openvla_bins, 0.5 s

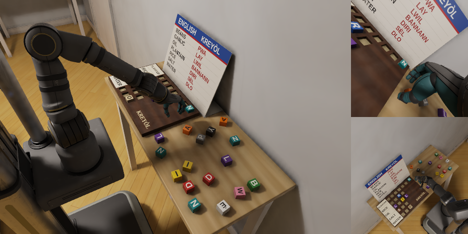R -7 -17 995, 2 72 69, 87 -35 34, 37, tips 13 15 105, 17 64 105, 3 64 105. Base. Camera 755, 0 -72 -69

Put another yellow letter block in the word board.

151 189 65 128 84 88 117 128 128 128 128 128 128 128 128 128 128 128 128
